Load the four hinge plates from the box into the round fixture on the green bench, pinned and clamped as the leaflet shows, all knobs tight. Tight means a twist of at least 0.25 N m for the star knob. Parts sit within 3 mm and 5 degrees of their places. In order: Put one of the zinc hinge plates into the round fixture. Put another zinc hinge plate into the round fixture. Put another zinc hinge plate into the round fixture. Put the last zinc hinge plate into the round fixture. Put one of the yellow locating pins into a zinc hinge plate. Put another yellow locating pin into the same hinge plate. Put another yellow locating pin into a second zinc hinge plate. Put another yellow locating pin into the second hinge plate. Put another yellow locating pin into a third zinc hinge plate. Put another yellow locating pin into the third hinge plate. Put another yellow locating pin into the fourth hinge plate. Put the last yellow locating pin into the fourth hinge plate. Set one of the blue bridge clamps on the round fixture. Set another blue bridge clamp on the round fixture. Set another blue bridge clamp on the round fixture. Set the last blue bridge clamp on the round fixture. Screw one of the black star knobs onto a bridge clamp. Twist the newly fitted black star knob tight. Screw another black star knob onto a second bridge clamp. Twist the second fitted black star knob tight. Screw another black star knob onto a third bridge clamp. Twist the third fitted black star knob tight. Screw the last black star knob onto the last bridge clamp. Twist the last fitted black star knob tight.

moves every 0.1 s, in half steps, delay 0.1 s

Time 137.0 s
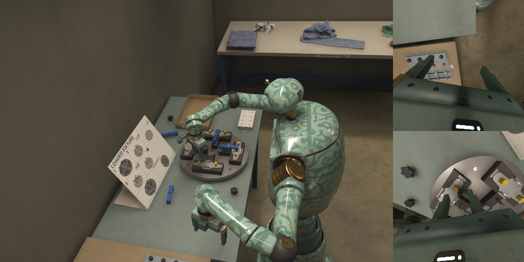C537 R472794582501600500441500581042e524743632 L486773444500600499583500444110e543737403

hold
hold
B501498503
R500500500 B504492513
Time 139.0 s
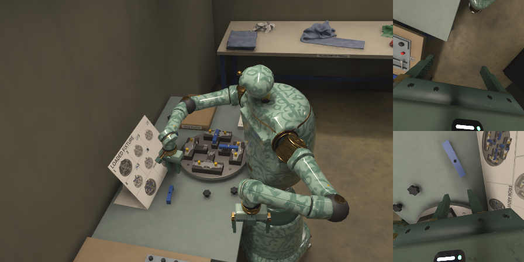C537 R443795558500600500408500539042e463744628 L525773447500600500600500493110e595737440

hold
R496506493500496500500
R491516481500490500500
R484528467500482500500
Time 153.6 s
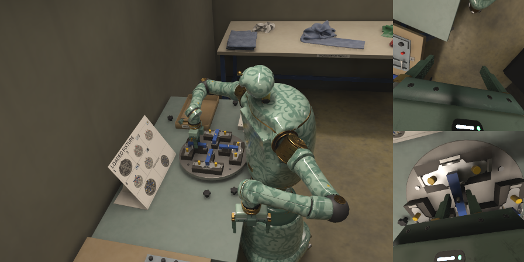C537 R470802616500600499524501597036e488751687 L525773447500600500600500493110e595737440

R472458556500484500500
R460474584500476500520
R453488595500472500500
R452498597500470500500
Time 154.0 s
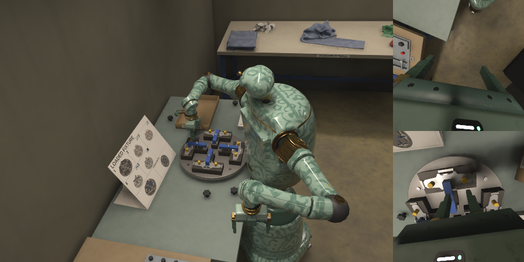C537 R465793627499600499513501599041e494744693 L525773447500600500600500493110e595737440

R454502597500470500500
R454506597500468500500
R454508597502466501500
R454510597502466501500
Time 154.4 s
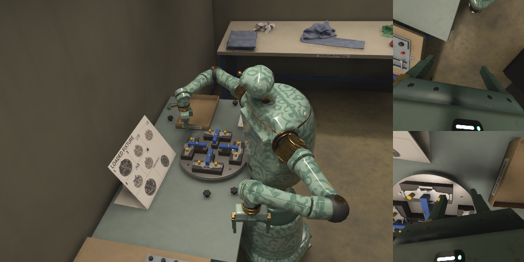C537 R455794647500600499490501600056e504739701 L525773447500600500600500493110e595737440

R452512597502466501500
R452514597502466501500
R454516597502466501500
R454516597502466501500
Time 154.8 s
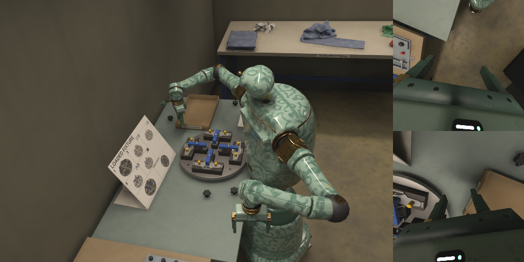C537 R444796668501600499465501594056e508738703 L525773447500600500600500493110e595737440

R455516595502466501500
R453520595502468501500
R453522595502468501500
R456524591501470502500
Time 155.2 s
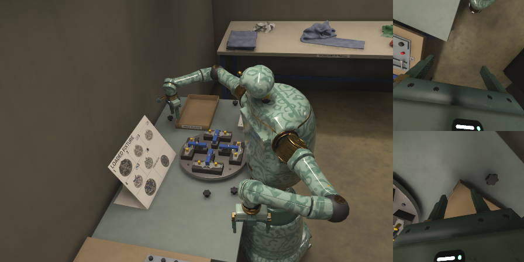C537 R434800689501600499443501582056e505740701 L525773447500600500600500493110e595737440

R457526588501474502500
R464526571502478501500
R475526545502484501500
R487518523
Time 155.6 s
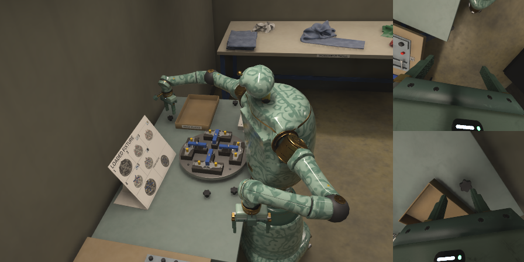C537 R426805707500600499428501570056e497743696 L525773447500600500600500493110e595737440

R495508509
R498502501502500501500
hold
hold
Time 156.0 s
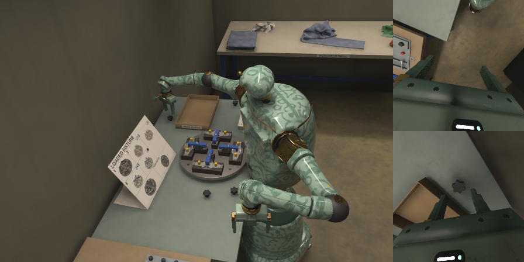C537 R424808711500600500426500567056e494745693 L525773447500600500600500493110e595737440

hold
R499516498500498500500
R497532497500496500500
R497544497500496500500
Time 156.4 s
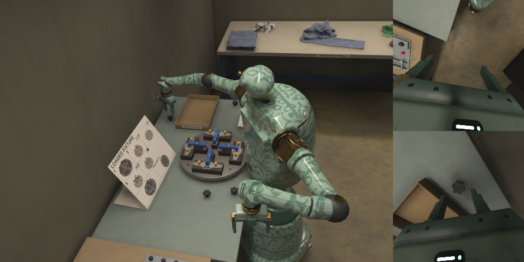C537 R424809710500600500426500567056e493745693 L525773447500600500600500493110e595737440

R500546500
R500540500
R500530500
R500516500
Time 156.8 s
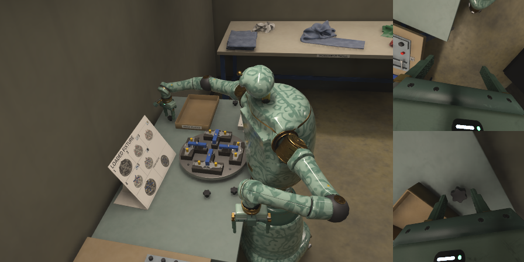C537 R423819710500600500425500566056e491750690 L525773447500600500600500493110e595737440

R502506501500498500460
R502500501500500500460
R500498500500500500460
R500498500502500501490
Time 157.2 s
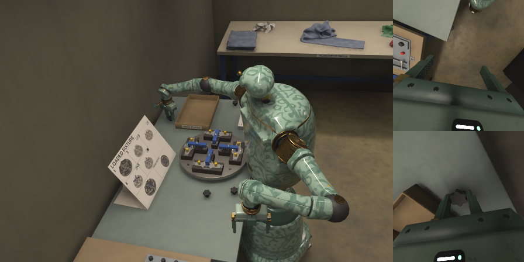C537 R423821710500600500424500565035e491751690 L525773447500600500600500493110e595737440

R500496500502498501490
R503478497500492500490
R506458485498482499500
R519444462498464499500
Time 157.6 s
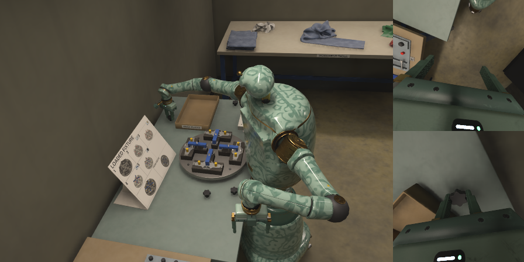C537 R423819710500600501423500563035e492750691 L525773447500600500600500493110e595737440

R532440436498448499500
R543444421498438499500
R546454411497434497500
R545460407497428497500
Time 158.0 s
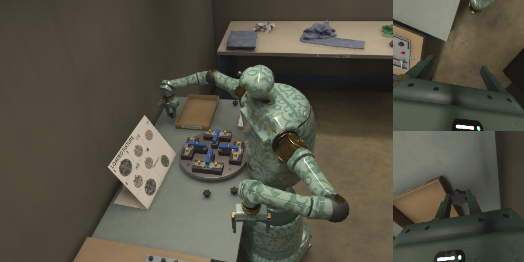C537 R429807698499600501405499533035e502742699 L525773447500600500600500493110e595737440

R545464405497426497500
R547468405497424497500
R549470406499422498500
R548472403499420498500
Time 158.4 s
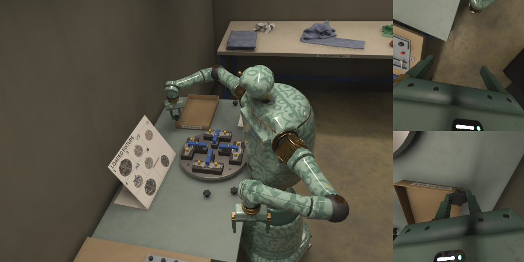C537 R439799678499600500402499479035e507739702 L525773447500600500600500493110e595737440

R548474401497420497500
R548476401497420497500
R548478401499420498500
R548480401499422498500e469498485
